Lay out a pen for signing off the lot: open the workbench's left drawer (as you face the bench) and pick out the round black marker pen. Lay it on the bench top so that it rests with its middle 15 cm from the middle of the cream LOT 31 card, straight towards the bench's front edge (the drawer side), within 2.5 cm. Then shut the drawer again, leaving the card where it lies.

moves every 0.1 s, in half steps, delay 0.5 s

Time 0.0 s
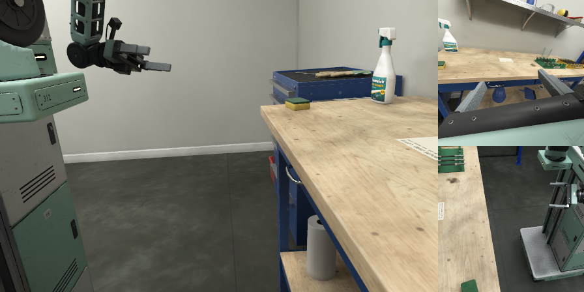C518 R461507455593513467475461412110e435427439

hold
R506506499496498501500
R514516497492494502500e499506504
R529532491484486504500e500510508
R540546488479480505500e493514512
R552558485473476507500e487520515
R556564486471474507500e496528517
R558566486469474508500
R560566485471474507500
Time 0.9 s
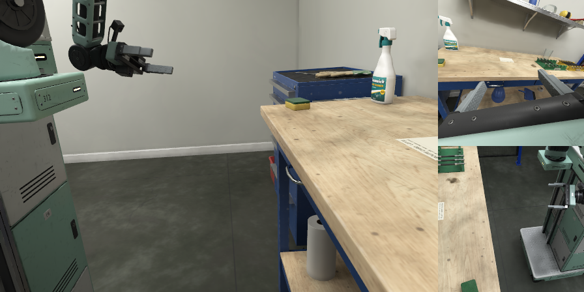C518 R463510454594513469477457412110e435428439

R558568484471474507500
R560570483469472508460
R560570485469472508460
R562572483469472508460
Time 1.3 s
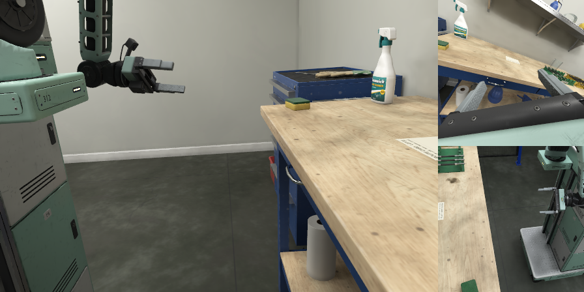C518 R474522452598512483494440420110e434432442

R560572483471474507500
R559572481471474507460
R560574483471474507470e548556503
R562574483469472508500
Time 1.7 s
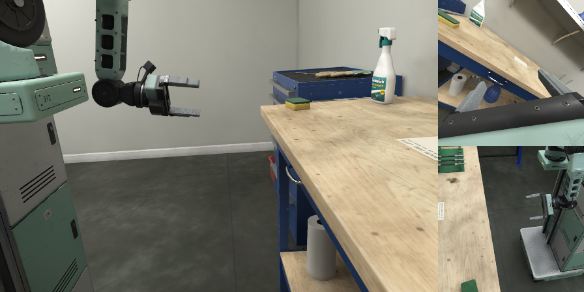C518 R488537448599516500512423437110e442444447

R561576481469472508500
R561576481469474508500
R559576481471474507500
R557572482473476507500
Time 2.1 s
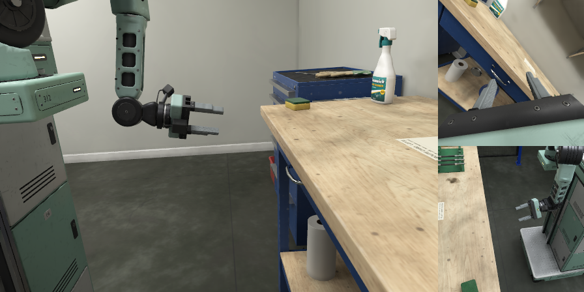C518 R500553445597522514526413458041e450456449

R548560484477480506500
R536544487483486504500
R519524493491490504500
hold
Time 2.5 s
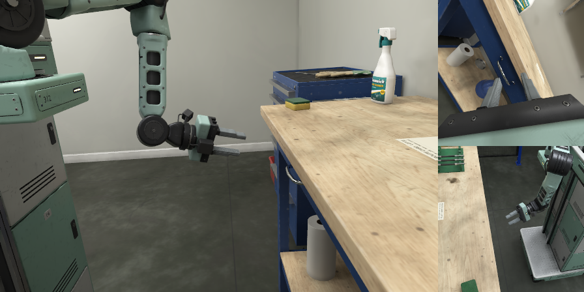C518 R512566442592529525534408481042e456465448

R500500500
hold
hold
hold
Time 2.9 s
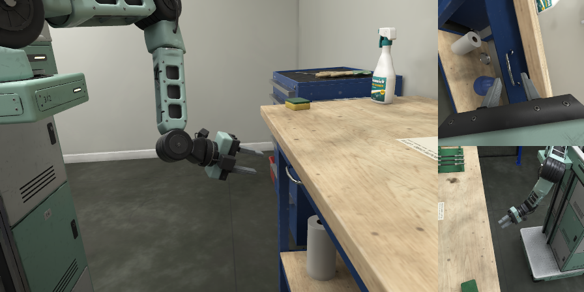C518 R521578439588537531539408499042e462475447

hold
hold
R496496501
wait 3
R515508503
R534516506
R562530510
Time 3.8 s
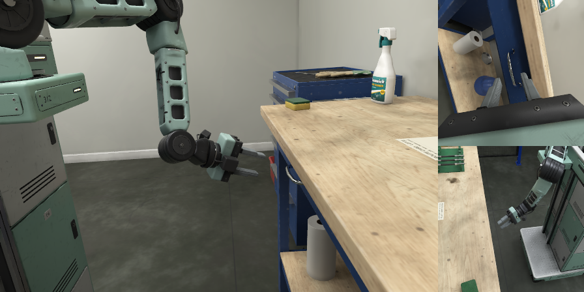C518 R521578439587538532540408500042e463476447

R578536514e540532478
R580538516e541536476
R570532518
R553524514
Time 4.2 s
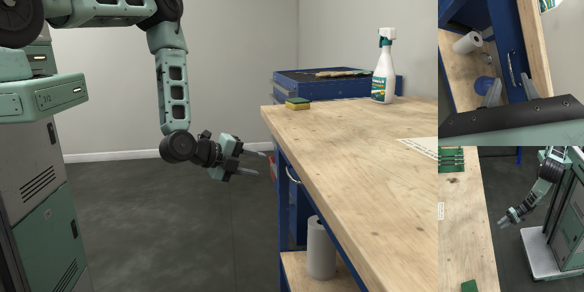C518 R523579439587538532540408500042e463476447

R538514511
R518508508
R505502505500502500500
hold
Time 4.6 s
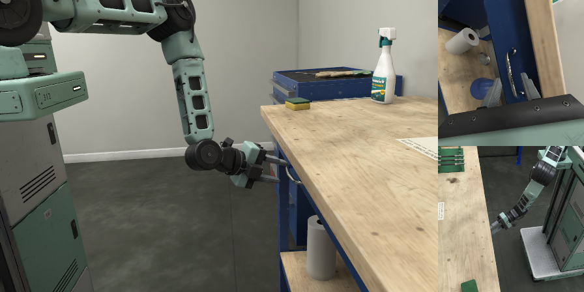C518 R538587442587537532540408500042e470482443

R496498501500500500460
R498496499500500500460
R500498498500500500460
R500498500
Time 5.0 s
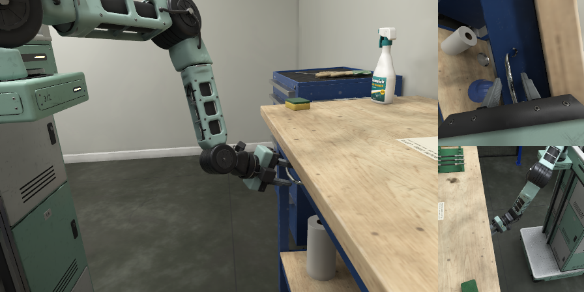C518 R545590444587538532540408500042e473486441

hold
R498498500500500498481
hold
hold
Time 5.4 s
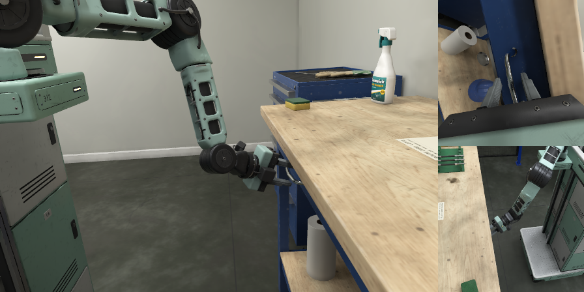C518 R545589444587538531540408500042e473486441

hold
hold
hold
hold
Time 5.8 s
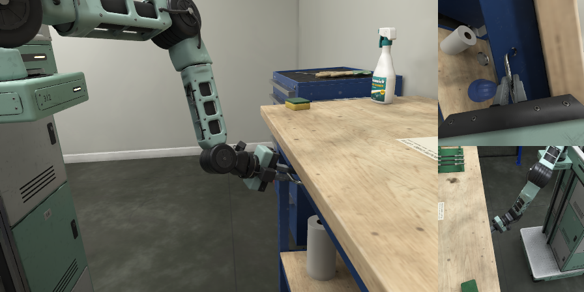C518 R545590444587537531539408499011e473486441

R482498500
R465498500
R440498500
R418498501
R399500500e463496524
R393500501e459498524
R389500500e453502526
R385500499e442502531
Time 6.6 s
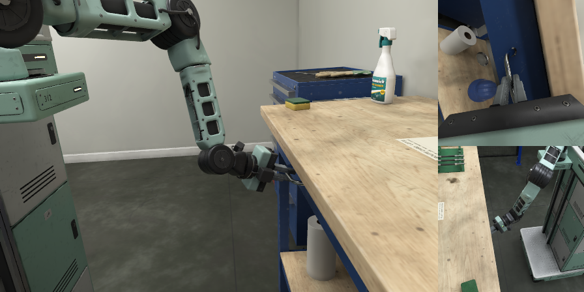C518 R542590444588537531539408499011e471486442

R385500499e441502529
R386500499
R386500499498498500500
R385500499
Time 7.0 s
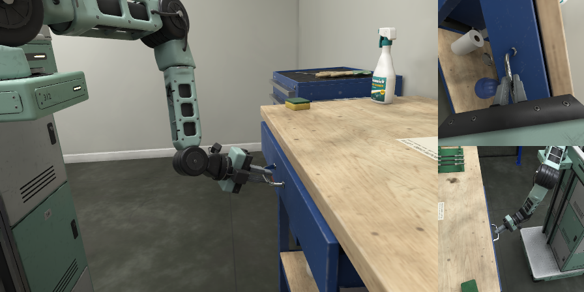C518 R526590444588537531539408499011e465486446

R385500499e441510519
R385500499
R386500499
R388500498
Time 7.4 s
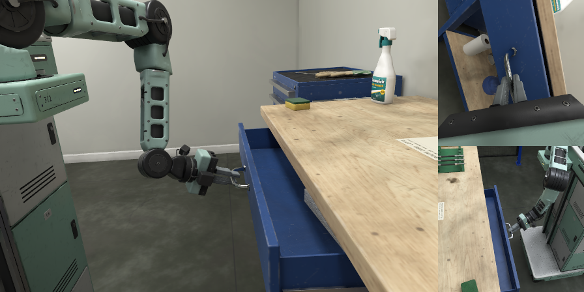C518 R501590445588537531539408499011e450487453

R388500496e437510511
R390500498e440516506
R404500496e446512505
R421500497e453510503
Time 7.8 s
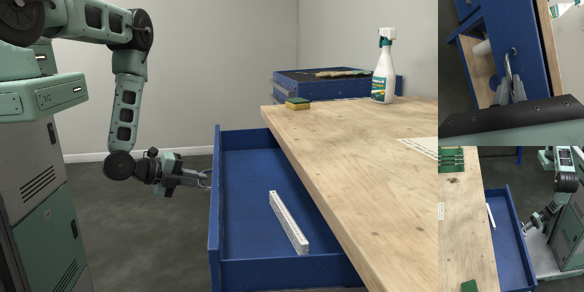C518 R481590445588537531539408498011e441489455

R439500496
R458500496
R476500495
hold
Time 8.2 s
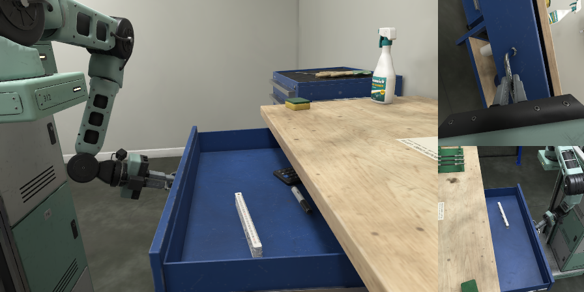C518 R456590445588537531539408498011e425492458

hold
R500500500500500500500
hold
hold
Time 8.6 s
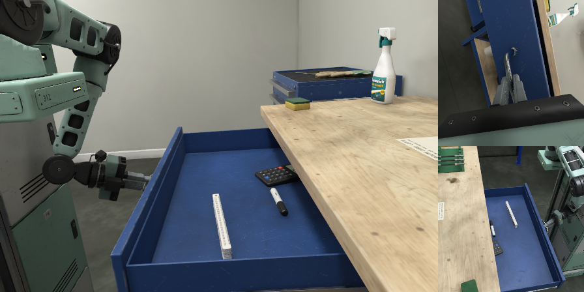C518 R446590445587537532539408498011e420493458

hold
hold
hold
hold
hold
R500500500500500500531
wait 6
R495498497497500505500
R490496492494498510500
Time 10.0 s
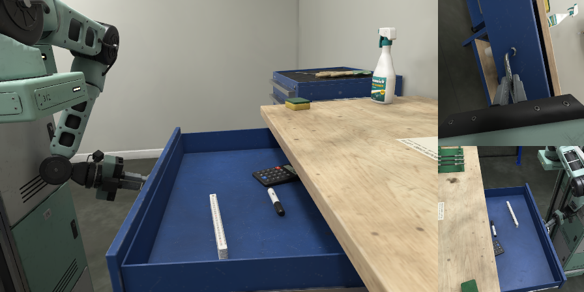C518 R445590445587537532539408498011e419493458

R485494489492498518500
R481494488490498527500
R477488491490498535500
R478480493491498537500
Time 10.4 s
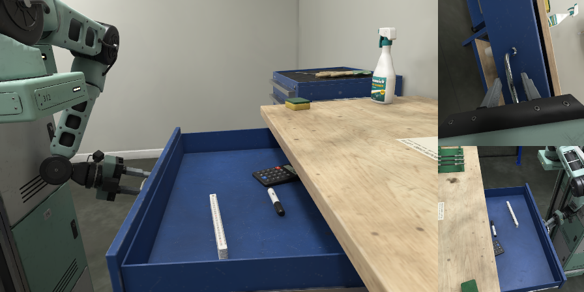C518 R445590445587537532539408498042e420493458

R486460503491498539500e572402484
R497436515493498539500e589374470
R512418522497498538500e599352451
R524414521499500537500e602346428
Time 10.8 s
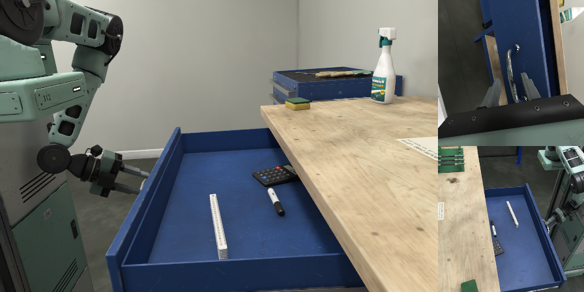C518 R442589443580551530553415505042e423487458

R547424509499500537500e609360406
R573440497498502533500e613380390
R595462483499504529500
R605480474497504523500
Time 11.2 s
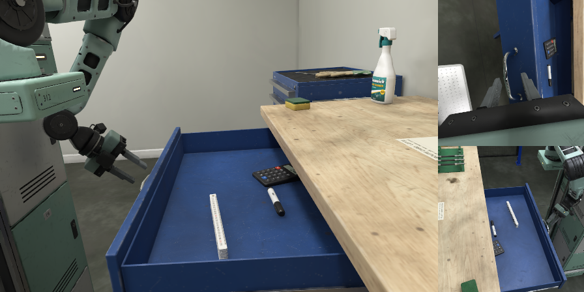C518 R440579444563573528573433510042e437468455

R610492469498504519500
R609496467500504516540
R607502468500504518540
R607510466500504518540
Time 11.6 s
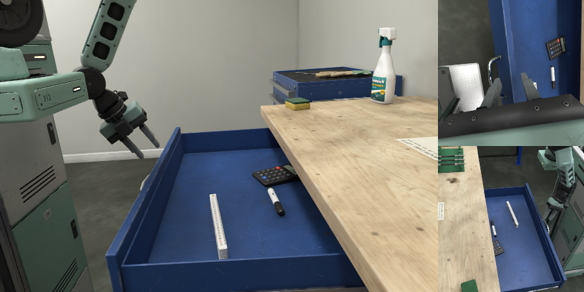C518 R451565446544586527588453510042e458440438

R606520464502504518540e580512390
R602530463503502520540e588532380
R598538464505502519540e584548379
R596546464505500519521e572556392
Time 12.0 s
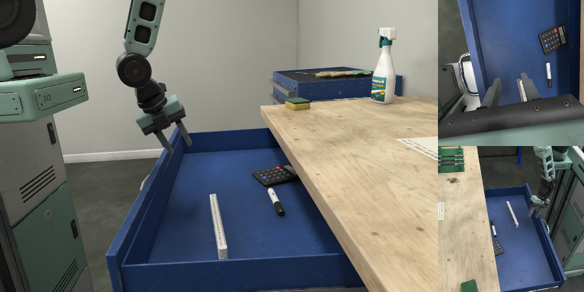C518 R475564439531592525594467507042e479428412

R586550465507500519500e558562410
R581554468507500519500e546562433
R563548472506500515500e532552461
R545536483504500509500e520538483
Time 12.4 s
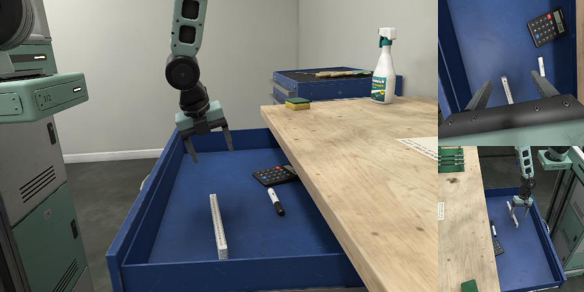C518 R497570431518595526598480505082e495433390

R524520490503500505500e511522493
R507508496
hold
hold
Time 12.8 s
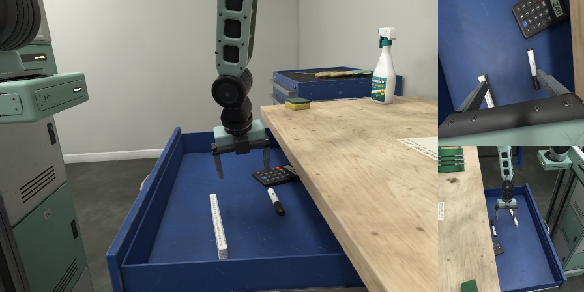C518 R513580425506595529600493504103e505445376

hold
R502512501500500498504
R507526504
R510544508
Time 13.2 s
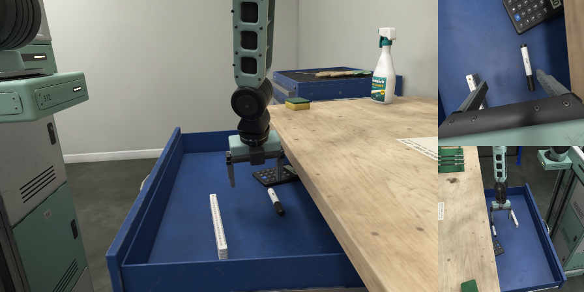C518 R516583423503595531600495504103e506448375

R511552510500502500500
R507550511
R505540511
R503532512
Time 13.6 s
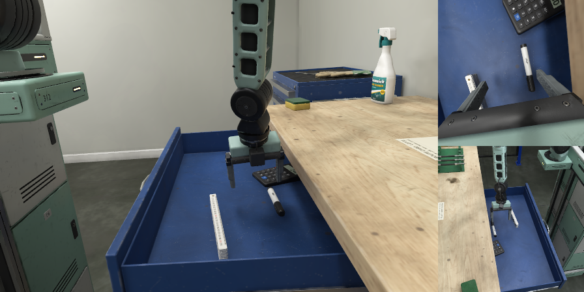C518 R517585424504595531600494504103e506449375

R500524508
R499514504
hold
hold
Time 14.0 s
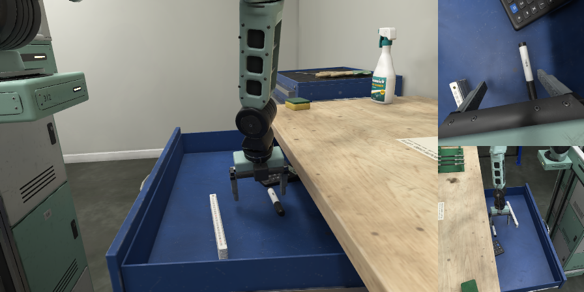C518 R519595426504595531600495503107e509458377

R498496500500500500472
R498498500
hold
hold
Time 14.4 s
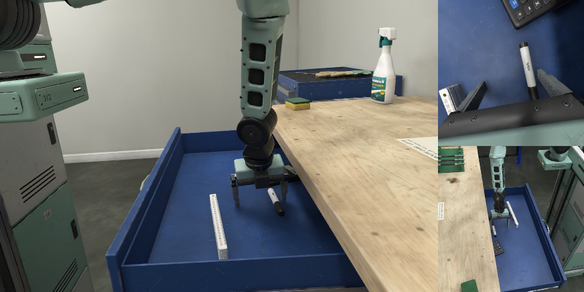C518 R519599427504595531600495503107e510464378

hold
hold
R498498500500500500472
hold
